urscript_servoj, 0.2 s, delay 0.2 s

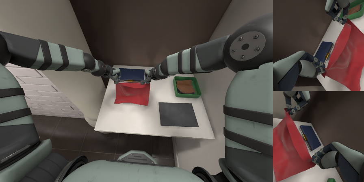R joints 138 -5 23 103 10 2 -6, 548 -30 184, 0 1 -100, 94 33 0, 0, tips 14 35 104, 20 40 105, 5 37 104, -8 36 47. L joints 137 24 25 111 18 5 -31, 543 158 185, 1 0 -100, -95 32 -1, 0, tips 12 -33 105, 21 -40 105, 5 -38 104, -8 -36 47. Torso joints 788. Base. Head 5 54. Camera 128 7 671, 58 5 -81, 8 -100 0
servoj([2.4041, -0.0846, 0.4101, 1.8006, 0.1821, 0.0374, -0.0980]) # right
rq_move(255) # right
set_thumb([0.014, 0.035, 0.104]) # right
set_index([0.020, 0.040, 0.105]) # right
set_middle([0.005, 0.037, 0.104]) # right
set_ring([-0.008, 0.036, 0.047]) # right
servoj([2.3922, 0.4174, 0.4352, 1.9311, 0.3172, 0.0882, -0.5359]) # left
rq_move(255) # left
set_thumb([0.012, -0.033, 0.105]) # left
set_index([0.021, -0.040, 0.105]) # left
set_middle([0.005, -0.038, 0.104]) # left
set_ring([-0.008, -0.036, 0.047]) # left
set_torso([0.788])
set_base([0.000, 0.000, 0.0000])
set_head([0.0803, 0.9488])

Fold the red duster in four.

servoj([2.4805, -0.0713, 0.4320, 1.8558, 0.1928, 0.0112, -0.0794]) # right
set_thumb([0.017, 0.064, 0.087]) # right
set_index([0.015, 0.025, 0.097]) # right
set_middle([0.003, 0.024, 0.095]) # right
set_ring([-0.008, 0.035, 0.048]) # right
servoj([2.4720, 0.4322, 0.4364, 1.9869, 0.3453, 0.0608, -0.5130]) # left
set_thumb([0.017, -0.066, 0.086]) # left
set_index([0.013, -0.024, 0.096]) # left
set_middle([0.003, -0.026, 0.096]) # left
set_base([0.000, 0.000, 0.0001])
